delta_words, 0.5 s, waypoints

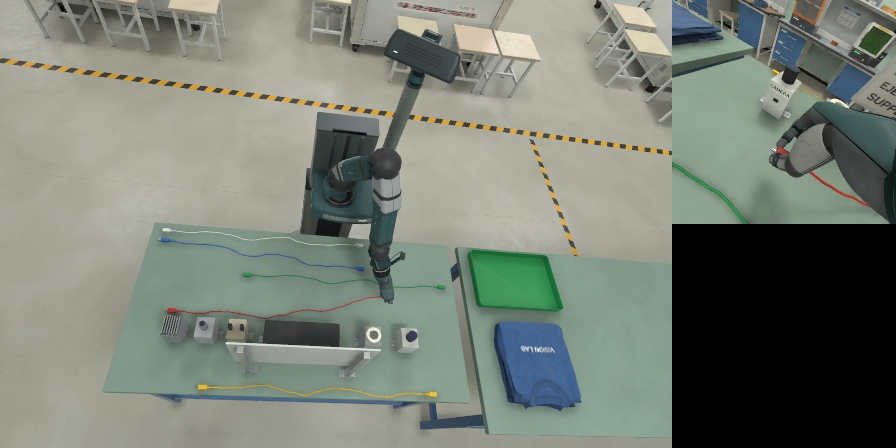R 399 1345 485, 30 95 6, 5 4 -100, 3, tips 16 34 123, 16 59 124, 7 45 63. Base. Camera 2248, 12 85 51, 99 -14 0

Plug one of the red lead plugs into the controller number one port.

R left 25 up 23 away 8 tipaway 16 cw 24 tipright 7 close 3t502514496i502486495m500500500
